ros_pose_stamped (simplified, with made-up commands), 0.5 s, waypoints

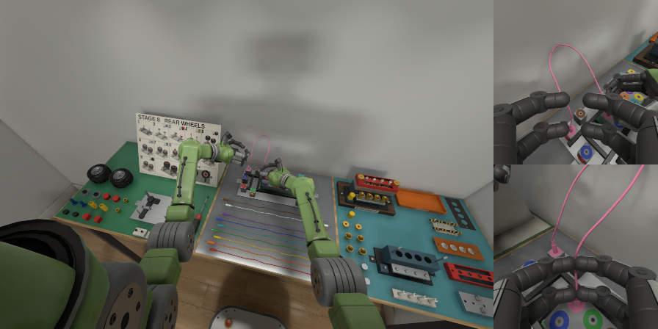R 695 54 942, 63 62 -47, 70 -72 0, 0, tips 18 -6 132, 18 6 132, -18 7 131, -18 -7 131. L 697 150 1035, 61 -63 -48, -72 -69 0, 12, tips 18 14 130, 18 -14 130, -18 -14 131, -18 14 131. Base. Camera 108 18 1632, 65 14 -75, 21 -98 0
right_pose: {position: {x: 0.6946, y: 0.0545, z: 0.9415}, orientation: {x: -0.794, y: -0.323, z: -0.477, w: 0.194}}
right_gripper: {position: 0.0000}
right_thumb: {thumb_x: 0.0183, thumb_y: -0.0064, thumb_z: 0.1318}
right_index: {index_x: 0.0184, index_y: 0.0060, index_z: 0.1317}
right_middle: {middle_x: -0.0184, middle_y: 0.0070, middle_z: 0.1308}
right_ring: {ring_x: -0.0184, ring_y: -0.0066, ring_z: 0.1307}
left_pose: {position: {x: 0.6971, y: 0.1498, z: 1.0352}, orientation: {x: 0.789, y: -0.339, z: 0.472, w: 0.200}}
left_gripper: {position: 0.0122}
left_thumb: {thumb_x: 0.0183, thumb_y: 0.0141, thumb_z: 0.1302}
left_index: {index_x: 0.0184, index_y: -0.0141, index_z: 0.1303}
left_middle: {middle_x: -0.0184, middle_y: -0.0144, middle_z: 0.1306}
left_ring: {ring_x: -0.0184, ring_y: 0.0138, ring_z: 0.1307}
base: {forward: 0.0000, left: 0.0000, turn_left: 0.000}

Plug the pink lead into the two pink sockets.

right_pose: {position: {x: 0.6904, y: 0.0516, z: 0.9505}, orientation: {x: -0.796, y: -0.323, z: -0.474, w: 0.195}}
right_gripper: {position: 0.0128}
right_thumb: {thumb_x: 0.0183, thumb_y: -0.0139, thumb_z: 0.1308}
right_index: {index_x: 0.0184, index_y: 0.0140, index_z: 0.1307}
right_middle: {middle_x: -0.0184, middle_y: 0.0152, middle_z: 0.1304}
right_ring: {ring_x: -0.0184, ring_y: -0.0143, ring_z: 0.1306}
left_pose: {position: {x: 0.6356, y: 0.1489, z: 1.0292}, orientation: {x: 0.796, y: -0.408, z: 0.411, w: 0.177}}
left_gripper: {position: 0.0118}
left_thumb: {thumb_x: 0.0183, thumb_y: 0.0133, thumb_z: 0.1304}
left_index: {index_x: 0.0184, index_y: -0.0142, index_z: 0.1302}
left_middle: {middle_x: -0.0184, middle_y: -0.0142, middle_z: 0.1308}
left_ring: {ring_x: -0.0184, ring_y: 0.0137, ring_z: 0.1307}
base: {forward: 0.0000, left: -0.0001, turn_left: 0.000}
